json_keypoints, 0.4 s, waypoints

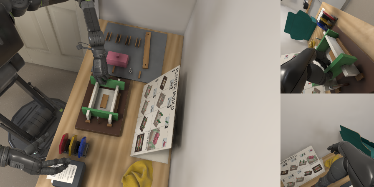R 534 -196 384, 30 82 -48, 94 -33 3, 96, tips 15 -12 123, 21 106 124, 4 106 125, -13 107 122, -28 104 102. L 429 245 123, 33 11 -94, -32 95 0, 8, tips 15 -34 124, 24 -56 125, 6 -57 126, -10 -42 56, -22 -42 51. Base. Camera 807 -282 1151, -15 47 -87, 88 46 10
{"right": {"points": [497.5, -294.3, 442.0, 478.9, -176.6, 382.5, 588.5, -214.6, 386.1], "thumb": [15.0, -11.9, 123.1], "index": [21.1, 105.6, 124.2], "middle": [4.0, 106.2, 125.3], "ring": [-12.5, 106.7, 121.6], "little": [-28.1, 104.4, 102.2]}, "left": {"points": [388.7, 231.7, 235.4, 424.3, 258.2, 123.1, 433.2, 232.0, 123.1], "thumb": [15.1, -33.8, 124.2], "index": [24.2, -56.3, 125.2], "middle": [6.1, -56.5, 125.5], "ring": [-9.8, -42.2, 56.0], "little": [-21.8, -41.6, 50.7]}, "base": [0.0, 0.0, 0.000]}

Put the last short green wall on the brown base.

{"right": {"points": [497.3, -294.3, 442.2, 478.8, -176.5, 382.5, 588.3, -214.6, 386.3]}, "left": {"points": [388.6, 232.0, 225.9, 425.7, 254.8, 113.7, 432.1, 235.9, 113.7], "thumb": [16.2, -44.9, 121.0], "index": [23.0, -50.9, 123.3], "middle": [5.5, -50.9, 123.1], "ring": [-9.9, -42.4, 56.0], "little": [-21.1, -40.8, 51.2]}, "base": [0.0, -0.1, 0.000]}
